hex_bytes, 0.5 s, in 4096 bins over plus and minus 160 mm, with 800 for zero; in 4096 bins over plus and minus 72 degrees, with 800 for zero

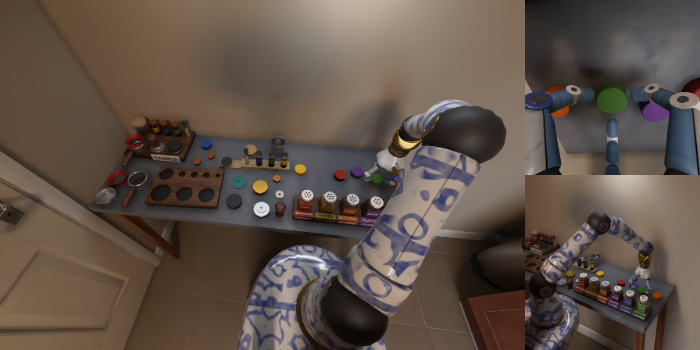R 446 674 474, 0 100 1, -76 -1 65, 56, tips 0 -36 137, 31 18 137, -31 18 137. Base. Camera 1519, 0 81 58, 100 0 0

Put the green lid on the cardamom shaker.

8018008BB8008008009D28008008007EB7F37EC8157F97EC800800800
